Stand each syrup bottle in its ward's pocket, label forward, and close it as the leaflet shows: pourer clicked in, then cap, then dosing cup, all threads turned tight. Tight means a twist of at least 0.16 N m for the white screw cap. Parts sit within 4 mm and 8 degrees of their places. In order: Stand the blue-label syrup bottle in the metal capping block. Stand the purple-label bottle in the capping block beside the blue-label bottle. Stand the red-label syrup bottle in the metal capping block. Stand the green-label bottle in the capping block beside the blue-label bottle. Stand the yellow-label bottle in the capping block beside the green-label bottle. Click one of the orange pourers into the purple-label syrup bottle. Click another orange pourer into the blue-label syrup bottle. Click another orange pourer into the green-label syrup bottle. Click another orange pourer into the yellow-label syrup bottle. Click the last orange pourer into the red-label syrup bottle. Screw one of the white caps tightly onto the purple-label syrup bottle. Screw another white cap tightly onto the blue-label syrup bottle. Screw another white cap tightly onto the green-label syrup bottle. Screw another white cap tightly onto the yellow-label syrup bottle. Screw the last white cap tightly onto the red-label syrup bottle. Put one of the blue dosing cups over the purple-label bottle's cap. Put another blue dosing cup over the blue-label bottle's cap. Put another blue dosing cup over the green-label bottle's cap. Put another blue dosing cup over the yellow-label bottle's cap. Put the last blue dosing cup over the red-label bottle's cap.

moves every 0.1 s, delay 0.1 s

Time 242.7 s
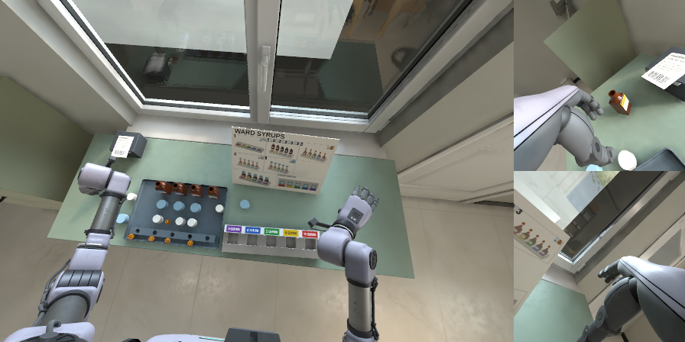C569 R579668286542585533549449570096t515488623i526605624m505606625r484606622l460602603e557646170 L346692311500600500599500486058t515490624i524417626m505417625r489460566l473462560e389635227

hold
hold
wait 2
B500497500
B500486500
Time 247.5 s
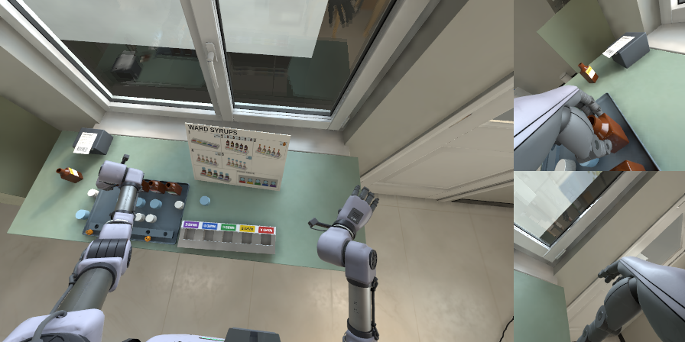C569 R579668286542585533549449570096t515488623i526605624m505606625r484606622l460602603e558646170 L345710320500600500599500488036t515478624i523427625m505427625r489460562l473462556e402637245

Lr500499497l500500498
hold
Lr500499497l500499498
L499500500
hold
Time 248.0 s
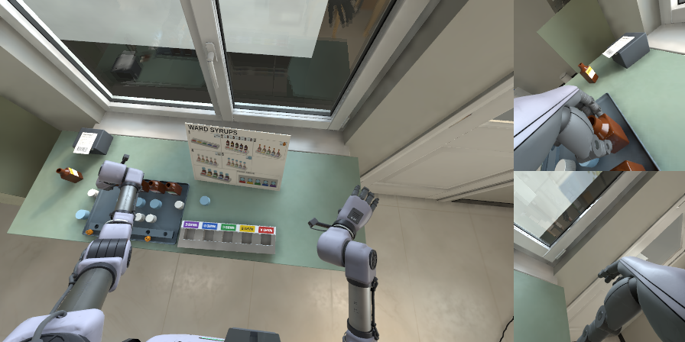C569 R579668286542585533549449570096t515488623i526605624m505606625r484606622l460602603e558646170 L345709320500600500599500488036t515479624i523427625m505428625r488459557l473462553e402637245

Lr500499499l500499498
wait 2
L499488501
L500475501
L499458500
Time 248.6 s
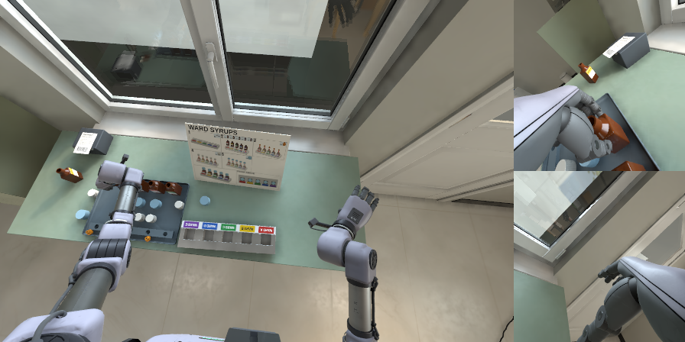C569 R579668286542585533549449570096t515488623i526605624m505606625r484606622l460602603e557646170 L345708320500600500599500488036t515479624i523427625m505428625r488458556l472460551e401637244

L501446499500501500500
L507437497500507500500
L516440493499516499500
L533463485499530499500
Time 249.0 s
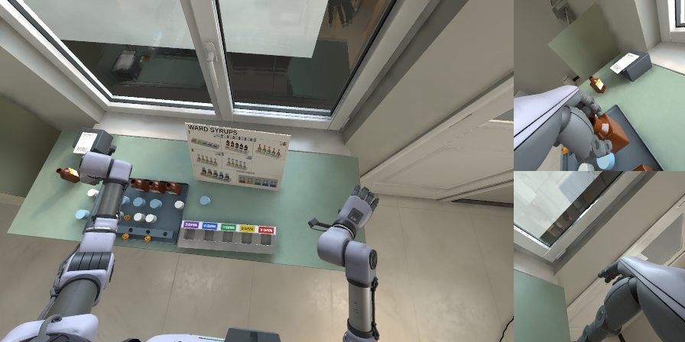C569 R579668286542585533549449570096t515488623i526605624m505606625r484606622l460602603e558646170 L346686320499600501599501484036t515479624i523427625m505428625r488458556l472460551e392635235

L548488479499542499500
L556505475499548499500
L555509476500549499500
L555510476500550499500
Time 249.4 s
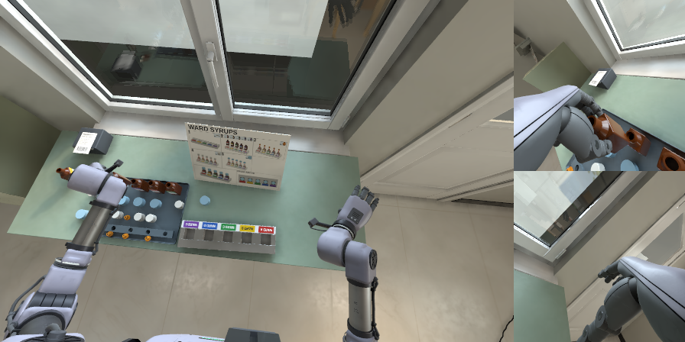C569 R579668286542585532549449570096t515488623i526605624m505606625r484606622l460602603e558646170 L363678312499600500577501436036t515479624i523427625m505428625r488458556l472460551e379628213

L554511476500549498500
L555511477500548498500
L556511476500550498500
L554511476500548498500
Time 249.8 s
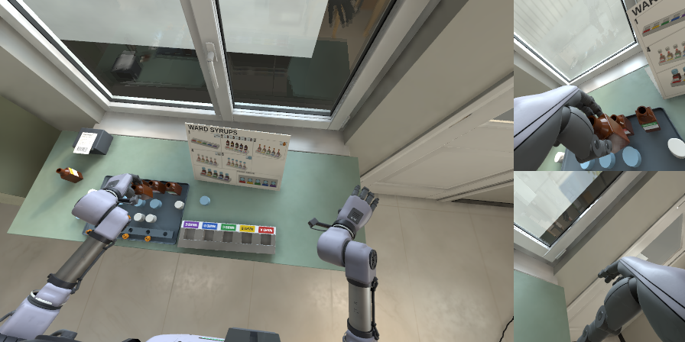C569 R579668286542585533549449570096t515488623i526605624m505606625r484606622l460602603e558646170 L386682301499600500515500401036t515479624i523427625m505428625r488458556l472460551e373619198

L553510477500548499500
L554510477500548499500
L556510477500550499500
L554510477499549498500
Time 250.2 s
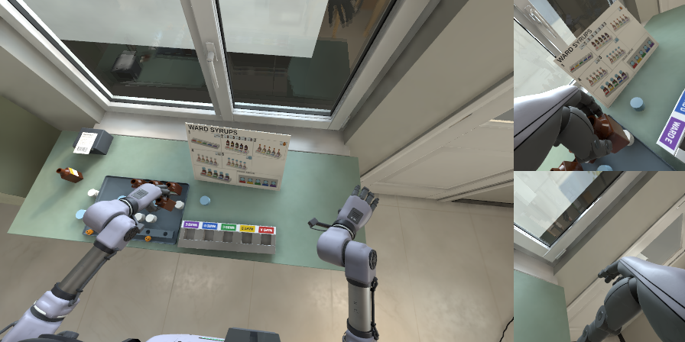C569 R579668286542585532549449570096t515488623i526605624m505606625r484606622l460602603e557646170 L409687291498600500447499415036t515479624i523427625m505428625r488458556l472460551e375621195

L554509477499548498500
L553509479500547499500
L550509480500544499500
L539507485499534499500
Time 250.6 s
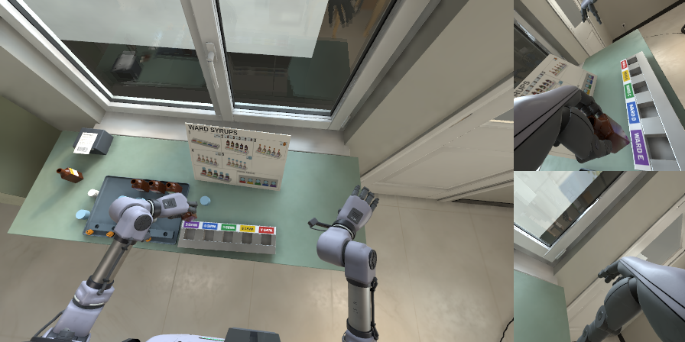C569 R579668286542585532549448570096t515488623i526605624m505606625r484606622l460602603e557646170 L432692281499600501405499470036t515479624i523427625m505428625r488458556l472460551e393637197

L528504489499525499500
L514502494499513499500
hold
L500500500499501500500
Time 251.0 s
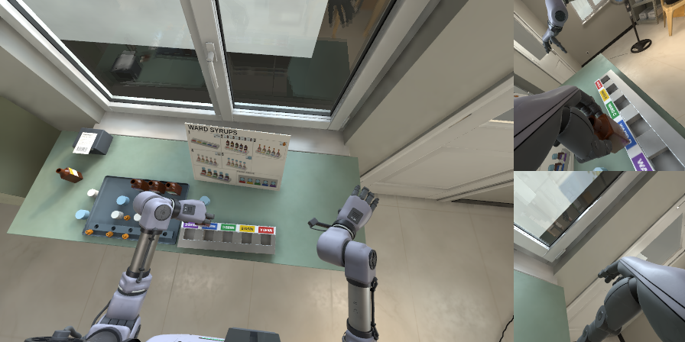C569 R579667286542585533549448570096t515488623i526605624m505606625r484606622l460602603e557646170 L444694276500600501400500507036t515479624i523427625m505428625r488458556l472460551e412647201

hold
Lt504472492r500499500l500499500
hold
hold
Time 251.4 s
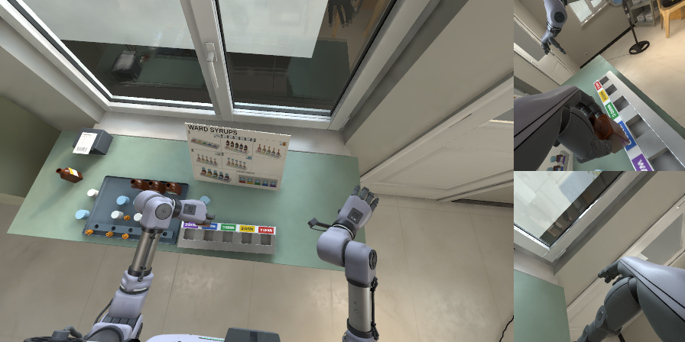C569 R579668286542585533549449570096t515488623i526605624m505606625r484606622l460602603e557646170 L444694276500600500400500508036t515479624i523427625m505428625r488457556l472460551e412647201

L502502491
L504505481500501501500
L505508473500502501500
L506508472500502501500
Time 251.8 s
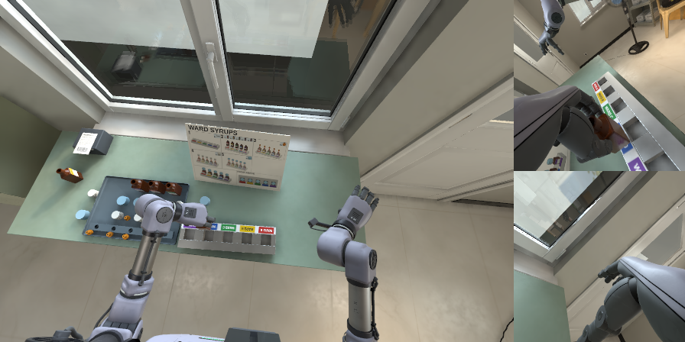C569 R579668286542585533549449570096t515488623i526605624m505606625r484606622l460602603e558646170 L445695272500600500400500508036t516479624i523427625m505428625r488457556l472460551e413647198

L504509479
L503511488
L501509496
L500505499
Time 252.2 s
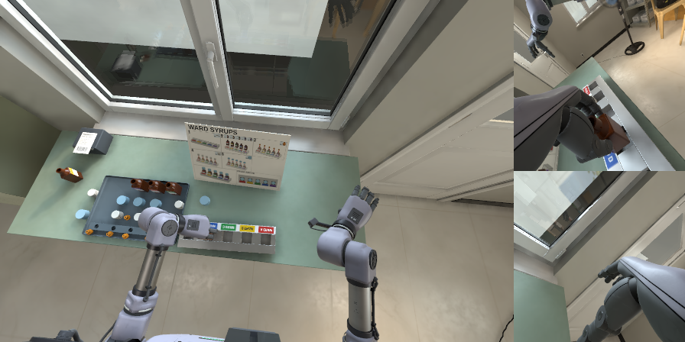C569 R579668286542585532549449570096t515488623i526605624m505606625r484606622l460602603e558646170 L446699263499600500401499510036t516479624i523427625m505428625r488457556l472460551e418646189

L500505500
L500507500
L500505500
L500501500501501500500
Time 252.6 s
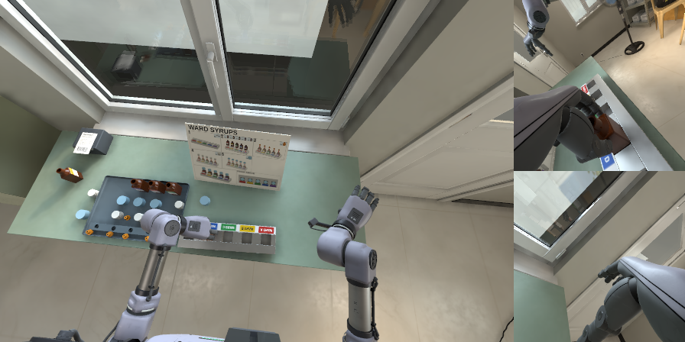C569 R579668286542585533549449570096t515488623i526605624m505606625r484606622l460602603e558646170 L446702263499600500401499510036t516479624i523427625m505428625r488457556l472460551e419646189

hold
L500500500500500500500
hold
L500505500
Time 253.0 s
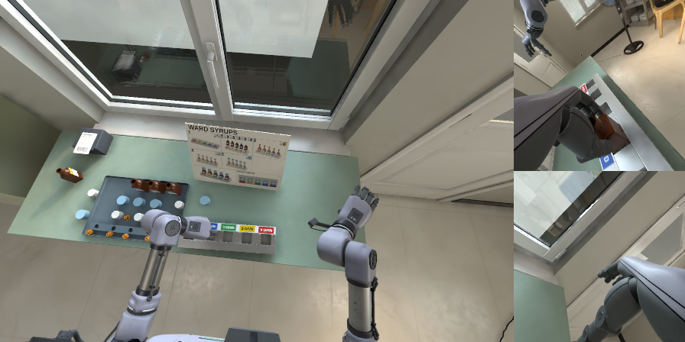C569 R579668286542585533549449570096t515488623i526605624m505606625r484606622l460602603e558646170 L446702263498600501401498511036t516479624i523427625m505428625r488457556l472460551e419646189

L500509500
L500511500
L500509500
L500506500
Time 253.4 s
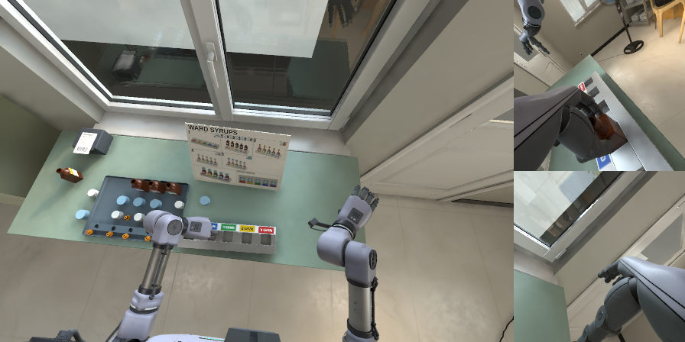C569 R579668286542585533549449570096t515488623i526605624m505606625r484606622l460602603e558646170 L446706263499600500401499511036t516479624i523427625m505428625r488457556l472460551e420647189

L501504500
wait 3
Lt501485497i500507499m500507498
L500500500t500499500i500500501m500501500
Lt500501500i500499500m500499500
hold
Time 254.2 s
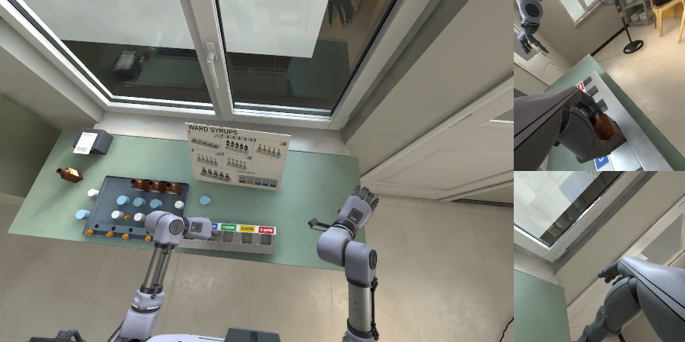C569 R579668286542585533549449570096t515488623i526605624m505606625r484606622l460602603e558646170 L446707263499600501401498511038t515480624i523427625m505428625r488457556l472460551e421647190

L500500500t500500499i500499500m500499500
Li500499500m500499500
Lt500504500i500495500m500495500
Lt500509500i501492500m500492500r500502504l500501504
Lt500508500r500501505
Lt500504500i500497500r500501505l500501504
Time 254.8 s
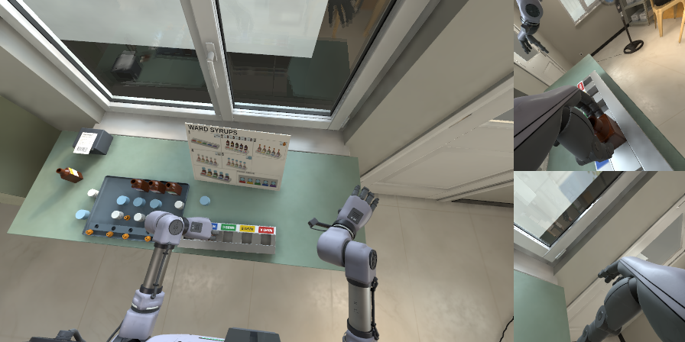C569 R579668286542585533549449570096t515488623i526605624m505606625r484606622l460602603e558646170 L446707263499600501401499511048t515485624i523421625m505422625r488457557l472460551e421647190

L500499500t500499500m500499500r500501505l500501504
L500492500t500500501i500499500m500498500r500501504l500501504
L500481500t500501500r500501504l500501504
L493470504500492500500l500501502
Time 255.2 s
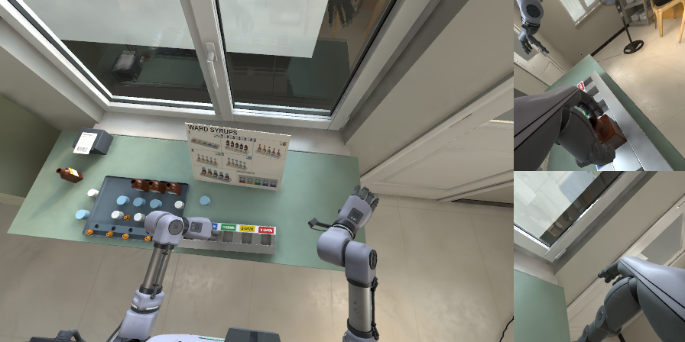C569 R579668286542585533549449570096t515488623i526605624m505606625r484606622l460602603e558646170 L446706263499600501401499511056t515489624i524418625m505418625r489459563l473461557e420647189

L483464510500482500500
L471472515500470500500
L463487520500459500500
L458497524500452499500
